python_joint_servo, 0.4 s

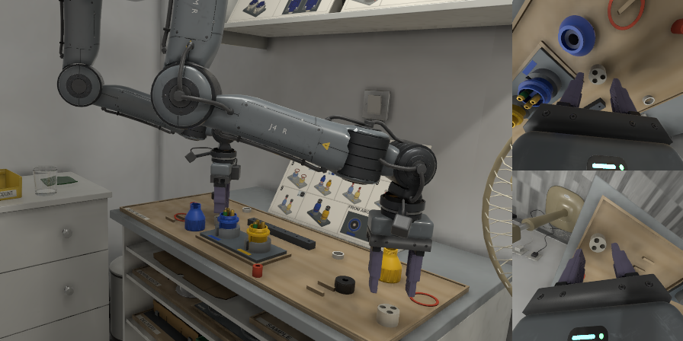R joints -11 -9 46 95 -11 -81 -76, 249 -463 78, 1 0 -100, -64 77 0, 50. L joints -8 6 -28 89 -8 -79 -13, 325 94 65, 0 0 -100, 76 65 0, 50. Torso joints 705. Base. Camera -390 -792 398, 67 71 -20, 73 -68 6
right.servo_j([-0.186, -0.157, 0.806, 1.661, -0.193, -1.413, -1.322])
right.gripper.move(0.050)
left.servo_j([-0.139, 0.102, -0.483, 1.561, -0.135, -1.385, -0.232])
left.gripper.move(0.050)
torso.move(0.705)
base.move(0.000, 0.000, 0.000)

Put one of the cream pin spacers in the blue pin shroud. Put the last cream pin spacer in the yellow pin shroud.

right.servo_j([-0.189, -0.138, 0.784, 1.611, -0.180, -1.380, -1.312])
left.servo_j([-0.131, 0.102, -0.488, 1.529, -0.133, -1.360, -0.231])
